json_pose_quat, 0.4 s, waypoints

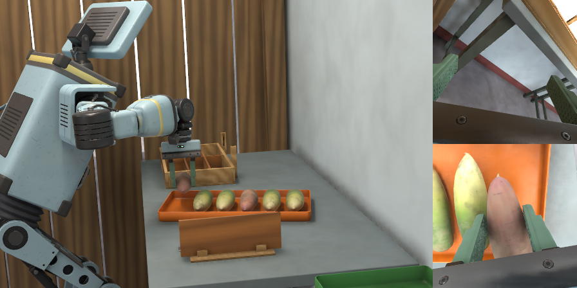R 234 -494 84, -6 -14 -99, -89 45 -1, 44. L 199 264 -6, 77 -58 -27, -36 -75 56, 110. Base. Camera -596 -2115 585, 49 84 -21, 86 -51 -5
{"right": {"position": [0.234, -0.494, 0.084], "rotation": [0.063, 0.522, -0.850, 0.047], "gripper": 0.044}, "left": {"position": [0.199, 0.264, -0.006], "rotation": [0.357, 0.797, -0.011, 0.487], "gripper": 0.110}, "base": [0.000, 0.000, 0.000]}

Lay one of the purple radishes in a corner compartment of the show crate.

{"right": {"position": [0.312, -0.451, 0.100], "rotation": [0.029, 0.755, -0.647, 0.105], "gripper": 0.034}}
